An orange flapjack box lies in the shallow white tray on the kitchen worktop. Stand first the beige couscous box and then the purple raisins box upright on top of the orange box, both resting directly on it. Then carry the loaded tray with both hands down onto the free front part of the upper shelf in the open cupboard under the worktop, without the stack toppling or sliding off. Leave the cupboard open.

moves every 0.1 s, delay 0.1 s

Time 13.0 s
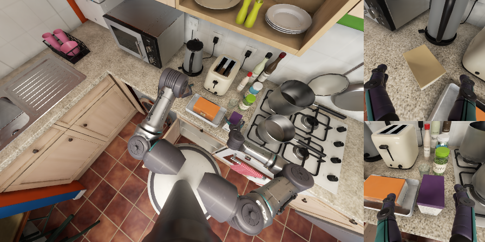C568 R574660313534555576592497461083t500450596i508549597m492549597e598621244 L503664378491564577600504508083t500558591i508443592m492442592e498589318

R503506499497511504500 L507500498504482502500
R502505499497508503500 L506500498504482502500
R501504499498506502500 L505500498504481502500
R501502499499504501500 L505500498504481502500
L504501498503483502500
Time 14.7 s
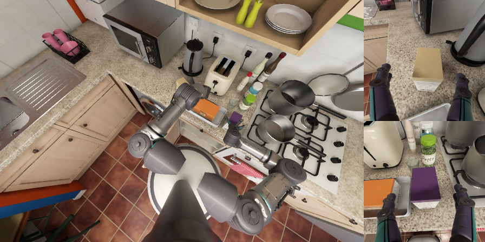C568 R575663312543561566584500445083t500450596i508549597m492549597e596623247 L508664377447553566580506560083t500552595i508448595m492448595e505603316

hold
hold
R501501502499500501500t500501500i500499500m500499500 L499501502500500499500t500498500i500502500m500502500
R502503504497500502500t500505502i500496501m500496501 L498502505499500497500t500495502i500505502m500504502
R504506507495500504500t500501500i500499500m500499500 L495505510497500495500t500499500i500502500m500501500
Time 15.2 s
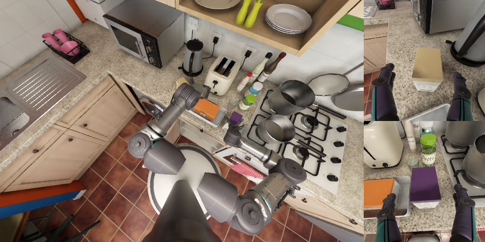C568 R576663313543563565584500445083t500451596i508548597m492548597e596623247 L507664377447554566580506560083t500549596i508451596m492451597e505603317

R506509510493500505500 L493508514496500493500
R508513513492500505500e496503506 L492511515496500493500
R508516513493500505500 L493514514496501494500i500499500
R507516510495500503500 L494515511
R505515507498500501500 L495514507499500499500
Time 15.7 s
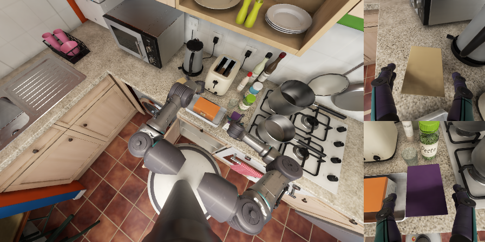C568 R579670318537574557584500445083t500451596i508548597m492548597e594623250 L504670384454564562581501559083t500549596i508452597m492452597e499608321

R503513505 L496512505
R502509503 L497509503
R501505501
Lm500501500
hold
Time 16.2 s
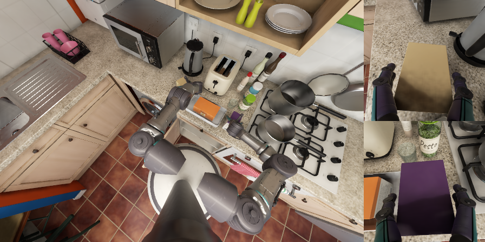C568 R581676321537574556584500445083t500451596i508548597m492548597e592626252 L503675387454564561581501559083t500549596i508452597m492452597e497615322

hold
Rt500502500i500499500 Lt500499500i500502500
Rt500505500i500495500 Lt500495500i500505500
hold
Rt500504500i500496500 Lt500496500i500504500
Rt500504500i500496500 Lt500497500i500504500
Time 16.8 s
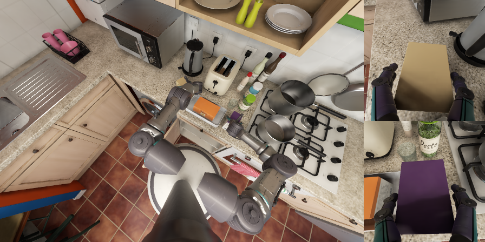C568 R581676320537574556584500445077t500457596i508542597m492548597e592626251 L502675387454564562581501559077t500544596i508458597m492452597e497615322

Ri500496500 Lt500497500i500504500
Ri500496500 Li500504500
Rt500502500i500496500 Lt500498500i500504500
Ri500496500 Lt500498500i500504500
Rt500502500i500496500 Li500504500
Ri500496500 Lt500498500i500504500
Rt500502500i500496500 Li500504500
Ri500496500 Lt500498500i500504500
Rt500502500i500501500 Li500504500
Lt500498500i500501500
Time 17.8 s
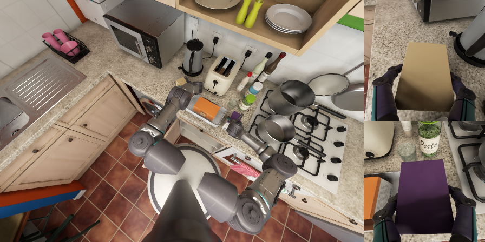C568 R581676320537574556584500445067t500462596i508534597m492548597e592626252 L502675387454564562581501559067t500538596i508467597m492452597e497615322

Rt500502500 Li500499500
L500500500t500498500
Lt500501500i500501500m500501501
Lt500495500i500507500m500507502
Rt500501500 Lt500487500i500513499m500513503
Lt500481499i500516499m500517503
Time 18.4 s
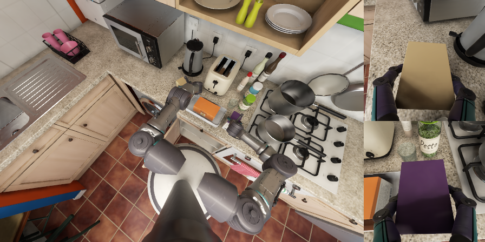C568 R581676320537574556584500445066t500464596i508535597m492548597e592626251 L503675387454564562581501559062t500536596i508468597m492457598e497615322

Lt500481499m500510502
Ri500498500m500497501 Lt500480498i500518498m500504500
Rt500508500i500492500m500491502 Li500519498m500499500
Rt500516499i500486499m500485503
Rt500518499i500485499m500485503 Lt500482498m500501500
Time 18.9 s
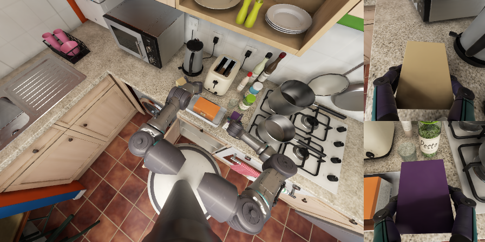C568 R581676321537574556584500445060t500466596i508534597m492541599e592626252 L502675387455564562581501559057t500533597i508468597m492462599e497615322

R500499500t500518498i500484499m500491501 L500499500
R500496500i500482498m500497500 L500495500i500520497m500504500
R500491500t500518497i500481498 L500489499
R500482500 L500477499
R499475499 L500467499
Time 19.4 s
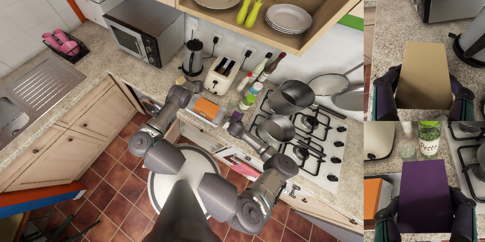C568 R581672321537574556584500445056t500468596i508534597m492536599e593624251 L502670386455564561581501559056t500533597i508468597m492464598e497609322

R499468499 L500460499i500521497m500500501
R500464499 L501458498500501500500
R500466499e503486499 L506466493500507500500
R500471500 L512477487500514500500
R500480500 L515488484501517500500e508474486
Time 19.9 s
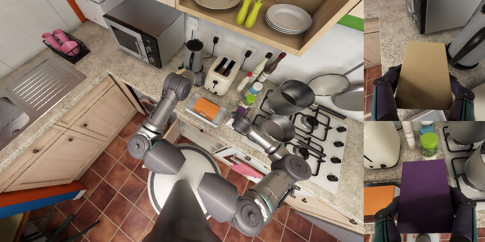C568 R581656320537574556584500445056t500468596i508534597m492536599e595617251 L505653384459564565585501553057t500533597i508468597m492462599e496594321

R500488499 L515496484501517500500e510481485
R500494499 L515499484500517500500
L515499483500517500500
R499499500 L514499483500518500500
L514499483500518500500
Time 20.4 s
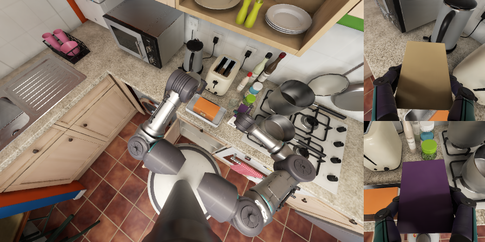C568 R581652321537574556584500445056t500468596i508534597m492536599e596614250 L514651375486564576598500518057t500533597i508468597m492462599e501581312

L514500484500517500500
L515500484500517500500
L515499484500518500500
L515499484500518500500
L515499484500518500500
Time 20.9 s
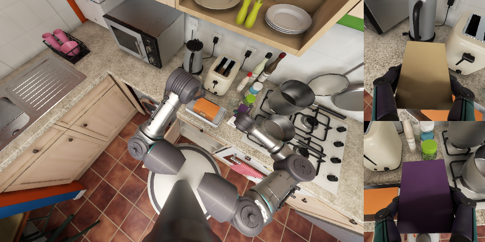C568 R581652321537574556584500445056t500468596i508534597m492536599e595614251 L522651367508564576599501489057t500533597i508468597m492462599e501578309

L515500484500518500500
R500499499 L515499484500518500500
L515499484500517500500
L513499486500515500500
L510499489500513500500
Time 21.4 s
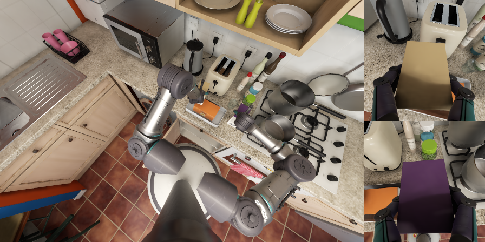C568 R581652321537574556584500445056t500468596i508534597m492536599e596614250 L531651359532564569590501457057t500533597i508468597m492462599e495575312

L507499492500509500500
L504499495500506500500
L502499497m500501499
hold
hold
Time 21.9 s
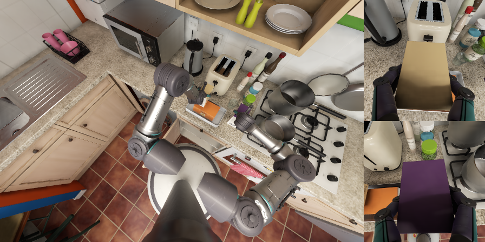C568 R581652321537574556584500445056t500468596i508534597m492536599e596614250 L534651355541565564584501446056t500533597i508467597m492463598e492575314

Rt500517498i500480498m500499500
L499500500
L498504499500501500500
L498508498499502501500
L498510498
L499510498499501501500
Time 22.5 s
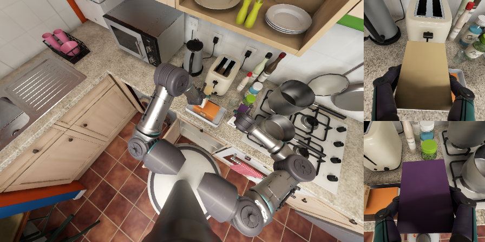C568 R581652321537574556584500445056t500468596i508534597m492537598e596614250 L533655355541566563583501444056t500533597i508467597m492463598e492578315

L499505499
L499501499
hold
hold
R497499502 L500500500501500499500t500487499i500517499
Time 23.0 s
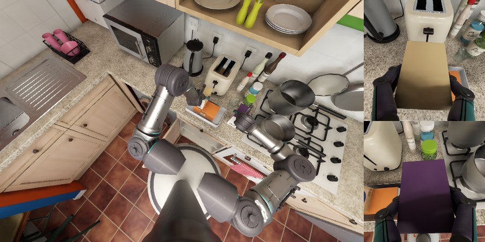C568 R581652321537574556584500445056t500468596i508534597m492537598e596614250 L533656355541566562583501444056t500533597i508467597m492463598e492579316

R494499504 L500500500502500499500t500496500i500506500
R489499508 L500499499502500499500t500501500i500499500m500499500
R485499511 L500499499502500499500
R483499512500499501500 L500499500502500499500t500501500m500498500
R482499513 L499499499501500499500i500499500
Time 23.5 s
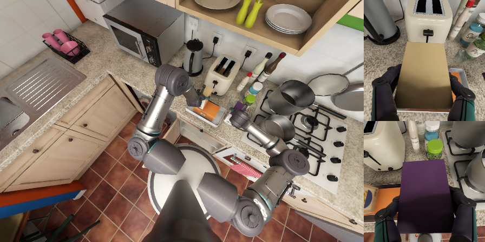C568 R575652325536575556584500446056t500468596i508534597m492537598e592614257 L533656355543563565583502444060t500535597i508465597m492462598e492579317

R482499513 L497498495501500499500t500503500i500497500m500496500
R482499513 L494496491t500508500i500492500m500492500
R482499513500499500500 L490493484i500493500
R482499513 L484491479m500496499e494486493
R482499513 L476494479
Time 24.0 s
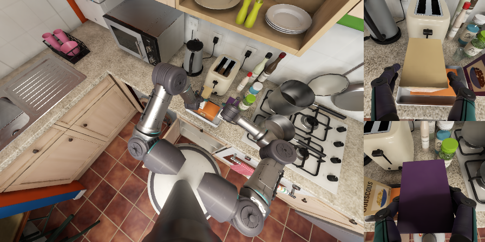C568 R566652332535575556585501447056t500468596i508534597m492537598e585614264 L530654350543562565583501444075t500542597i508459597m492454598e490577316

R482499513 L470501484m500501499
R482499513 L465513497m500502500
R482499513501499500500 L462523508m500502500
R483499513 L465530512502500498500m500503500
R484499512 L471534512504500497500
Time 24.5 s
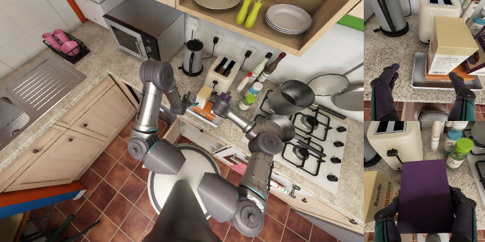C568 R555652340534575557585501447056t500468596i508534597m492537598e574614272 L510662348544561566583501444075t500543596i508458597m492456597e477582324

R488499508 L483534510506499496500
R493499505 L493530507507499494500
R497499502 L499522504506499495500
Ri500479498m500499500 L501513502504499497500
L501505501
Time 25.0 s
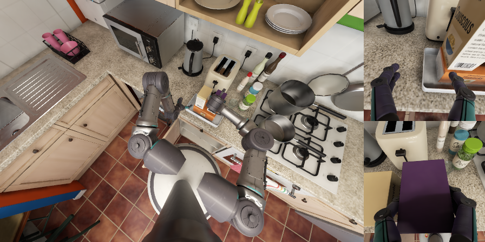C568 R551652343534575557585501447056t500468596i508534597m492537598e570614274 L506676352547550572584500445074t500543596i508458597m492458597e475601330

L500501500
hold
hold
R500504500e499506500
R500510500499500500500
R500512499
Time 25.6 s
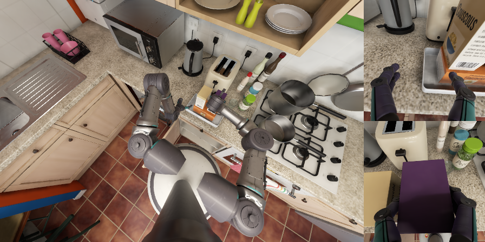C568 R552653343534575557585501447056t500468596i508534597m492537598e569616274 L506676352547550573584500445074t500543596i508458597m492458597e475601330

R499510499
R499505499
R500501500
Rm500501500
hold
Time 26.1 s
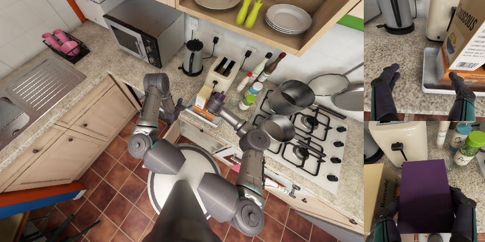C568 R552657343534575556585501447056t500468596i508534597m492537598e569618274 L506676352547550573584500445074t500543596i508458597m492458597e475601330

Rt500513499i500484500m500500501 Lt500499500i500501500m500501500
R500499499501500499500t500504500i500495500m500499500 L500502500t500496500i500505500m500504500
Rt500499500i500501500m500499500 L501505500t500492500i500508500m500508500
R500500500502500499500m500499500 L501509501t500490500i500511500m500510500
R499500500502500499500t500499500m500501500 L501512502t500491500i500512500m500511500
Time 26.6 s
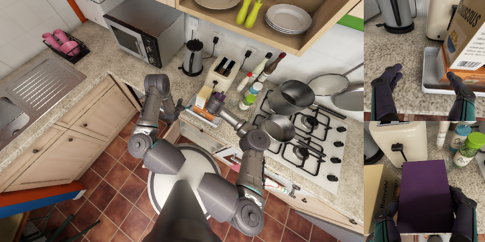C568 R552657344535574558585501447059t500466596i508536597m492537598e569618274 L506679352547550573584500445061t500537597i508465597m492465597e475603330

R499500499502500499500i500501500 L501514502t500493500i500512500m500511500
R499500499502500499500t500498500i500503500m500504500 L502514502t500495500i500512500m500511500
R498498496t500492500i500507500m500508500 L501510501t500495500i500512500m500511500
R495496491t500491500i500506500m500511499 L500506501t500494500i500507500m500511500
R490493484i500504500 Lt500492500i500505500m500505500
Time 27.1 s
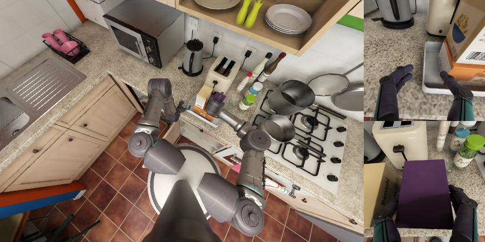C568 R550656342536572559585501447072t500460597i508541597m492546598e570617274 L507685353547550573584500445036t500528597i508481597m492480597e477609330

R487491478m500502499 Lt500492500i500504500m500505500
R491494471m500498500 L500500499
R498501466m500497500 Lt500494500
R510511465m500497500 Lt500496499i500503499m500503499
R522521468m500497499e527513478 Lt500491497i500506498m500506498
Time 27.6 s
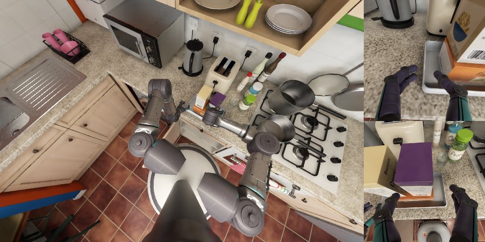C568 R549656326536572560585501447077t500456596i508542597m492546598e578617269 L507685353547550573584500445022t500518597i508485597m492485597e477610330

R525529472502500498500t500501500m500497499e524518476 Lt500498500i500500499m500500499
R523533477504500497500m500498499e518519478 Lt500499500i500498500m500498500
R518538487508501495500m500499500 Lt500502501i500497501m500497501
R512541497511501493500
R507537502511500493500
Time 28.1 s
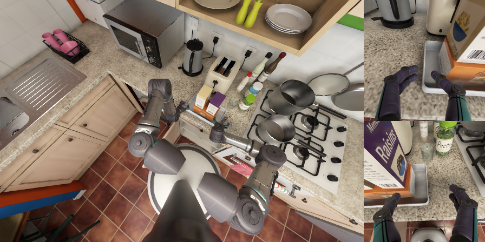C568 R560675317542562567585500447074t500457596i508542597m492543597e585628260 L507685353547550573584500445020t500516596i508485596m492485597e477609330

R504529504510500494500
R502520503508500495500
R501512502505500497500
R500505501
hold
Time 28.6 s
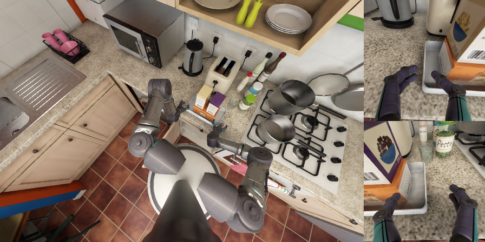C568 R561685318546550574585501447074t500457596i508542597m492543597e581636259 L507685353547550573584500445020t500516596i508485597m492485597e477609330

hold
Le505500499
Le510499498
hold
Le506499499
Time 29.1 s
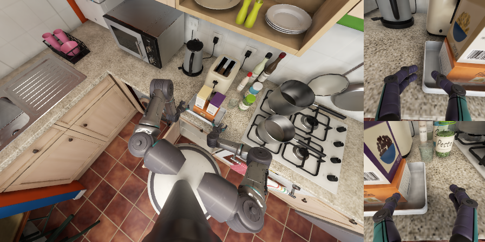C568 R561685318546550574585501447074t500457596i508542597m492543597e581636259 L507685353547550573584500445020t500516596i508485597m492485597e479609329

hold
hold
hold
R501501501t500502500i500497500m500497500 L501501501
R502503502t500506500i500494500m500494500 L502502503
R503505504500501500500t500509500i500490500m500491500 L503504504
